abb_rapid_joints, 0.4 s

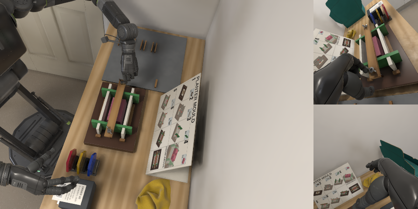R joints 47 56 -28 114 -118 52 -97, 534 -195 384, 30 82 -48, 94 -33 3, 96, tips 15 -12 123, 21 106 124, 4 106 125, -13 107 122, -28 104 102. L joints 51 71 -60 100 99 -54 -38, 437 318 137, 0 0 -100, -56 83 0, 25, tips 15 -17 125, 15 -71 125, 6 -43 74, -10 -41 66, -22 -39 59. Torso joints 375. Base. Camera 807 -282 1151, -15 47 -87, 88 46 10
T_ROB_R: MoveAbsJ [46.7,56.2,-28.5,113.7,-117.5,51.9,-96.7], vmax, fine, tool0;
T_ROB_R: g_MoveTo 96.0;
T_ROB_R: Set_thumb [15.0,-11.9,123.1];
T_ROB_R: Set_index [21.1,105.6,124.2];
T_ROB_R: Set_middle [4.0,106.2,125.3];
T_ROB_R: Set_ring [-12.5,106.7,121.6];
T_ROB_R: Set_little [-28.1,104.4,102.2];
T_ROB_L: MoveAbsJ [50.5,71.0,-59.7,99.7,98.8,-53.5,-38.4], vmax, fine, tool0;
T_ROB_L: g_MoveTo 25.0;
T_ROB_L: Set_thumb [15.0,-17.2,124.6];
T_ROB_L: Set_index [15.4,-71.1,124.9];
T_ROB_L: Set_middle [6.5,-43.4,74.1];
T_ROB_L: Set_ring [-10.1,-40.6,65.7];
T_ROB_L: Set_little [-21.7,-39.3,59.1];
Set_torso [375.5];
Set_base [0.0,0.0,0.0];

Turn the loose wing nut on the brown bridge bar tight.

T_ROB_L: MoveAbsJ [48.9,73.4,-60.4,107.2,95.2,-50.5,-32.2], vmax, fine, tool0;
T_ROB_L: g_MoveTo 29.0;
T_ROB_L: Set_thumb [15.0,-17.1,124.6];
T_ROB_L: Set_index [14.6,-79.3,125.4];
T_ROB_L: Set_middle [6.4,-43.4,73.6];
T_ROB_L: Set_ring [-10.2,-40.5,65.5];
T_ROB_L: Set_little [-21.3,-38.6,58.3];
Set_base [0.1,-0.2,0.0];
